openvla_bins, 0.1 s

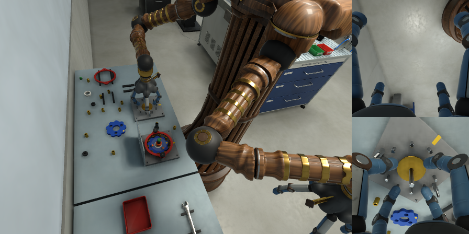R -178 -88 1172, -10 64 77, 16 77 -62, 74, tips 0 -46 178, 47 1 179, -1 48 179, -46 1 179. L 448 309 650, -9 64 76, -85 -45 28, 195, tips 0 110 179, 110 0 179, 0 -110 179, -110 0 179. Base. Camera 1763, 9 -64 -77

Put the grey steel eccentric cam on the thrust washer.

128 128 128 128 128 128 95 128 128 128 128 127 128 128 128 128 128 128 128 128 128 128 128 128 128 255 128 128 128 128 128 128 128 128 128 128 128 128 128 128 128
